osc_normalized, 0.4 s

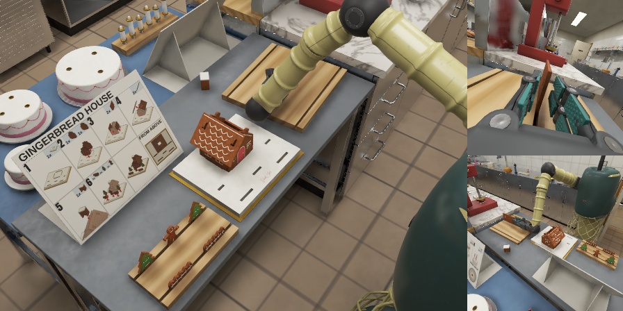R 854 -307 79, 25 -97 0, -97 -25 0, 26. Camera 65 692 1082, 48 -44 -76, -68 -73 -1

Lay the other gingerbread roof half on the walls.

[0.008, -0.028, 0.001, 0.000, 0.000, 0.000, 0.53]
